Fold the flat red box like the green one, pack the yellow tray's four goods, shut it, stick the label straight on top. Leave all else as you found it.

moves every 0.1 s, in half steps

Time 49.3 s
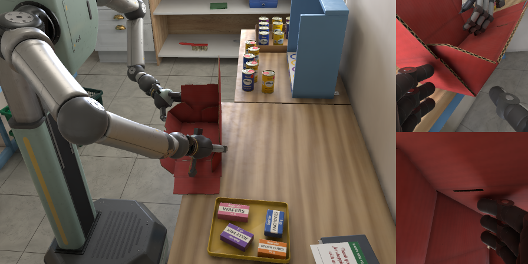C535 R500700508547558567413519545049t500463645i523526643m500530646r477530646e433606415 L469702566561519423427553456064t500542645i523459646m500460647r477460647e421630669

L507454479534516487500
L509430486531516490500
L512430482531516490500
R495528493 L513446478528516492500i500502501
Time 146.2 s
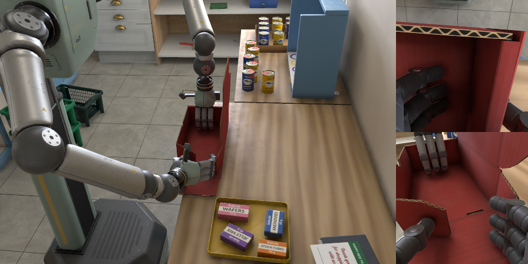C535 R487698489536534587592500461065t500457645i523540646m500540647r477540647e411616406 L495704555500600498515502599035t500529645i523471645m500476645r477476645e481588614

R521498589498468500500e582510545
R510498594500454500500e600504559
R495500589500448500500t500501500
R484500574498454500500
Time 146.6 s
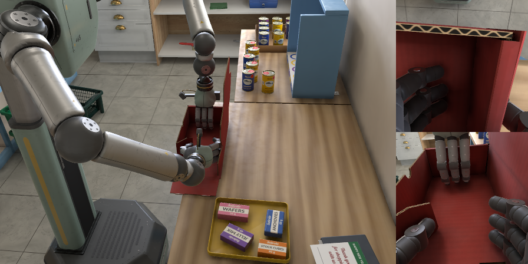C535 R490698510508534594600500492064t500459645i523540646m500540647r477540647e430618418 L495704555499600498515502599035t500529645i523471645m500476645r477476645e481588614

R486498544498472500500
R492498508
R495500448500504500500
R495500392500508500500
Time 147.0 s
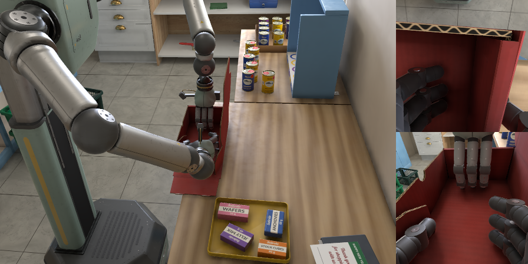C535 R488698511497534594600500503063t500459645i523540646m500540647r477540647e434616420 L495704555500600498515502599035t500529645i523470645m500476645r477476645e481588614

R497502354500508500500
R505500346t500499500
R519500359500494500500
R535500387500484500500
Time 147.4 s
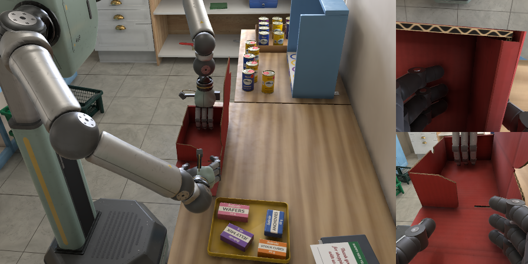C535 R489698479499534594600499501064t500459645i523540646m500540647r477540647e428613414 L495704555500600498515502599035t500529645i523471645m500476645r477476645e481588614

R558498433500482502500
R574498480500482502500e579532589
R556498525500486500500e559528577
R529498554498490500500
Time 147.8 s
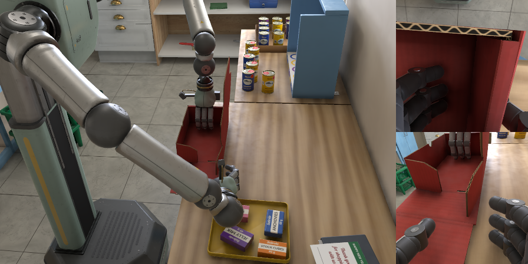C535 R501698472488534593599500513064t500459645i523540646m500540647r477540647e442617429 L495704555499600498515502599035t500529645i523470645m500476645r477476645e481588614

R507498563
R487500557500496500500
R454500541
R423500532500498500500
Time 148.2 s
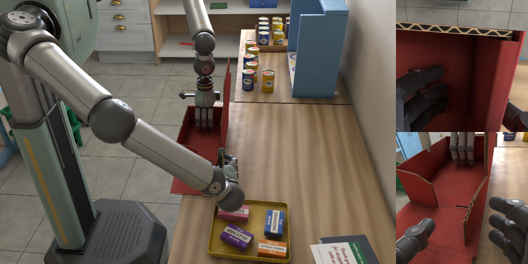C535 R498698483485534593599500516064t500459645i523540646m500540647r477540647e442615427 L495704555499600498515502599035t500529645i523470645m500476645r477476645e481588614

R425498533500502500500
R445498547500506500500
R473500566500518500500i500497500
R496500581500528500500i500496500
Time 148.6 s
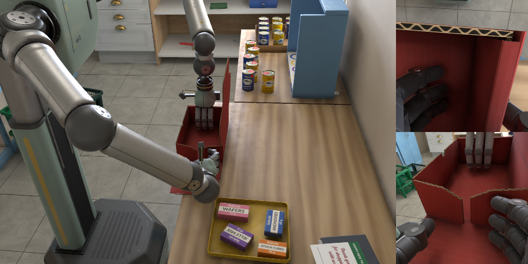C535 R487698493491534594600500509064t500459645i523542646m500540647r477540647e433613418 L495704555500600498515502599035t500529645i523471645m500476645r477476645e481588614

R512500587500540500500e457526480
R520500586500548500500e460530485
R521498570500544498500
R518498555500536498500
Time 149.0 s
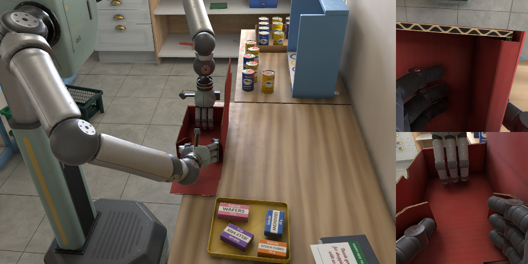C535 R490698508517534593598500482064t500458645i523538646m500540647r477540647e425619414 L495704555500600498515502599035t500529645i523471645m500476645r477476645e481588614

R512498529500522500500i500501501
R502500509500506500500i500502501
R492498474500490500500
R481494438500476500500i500502500
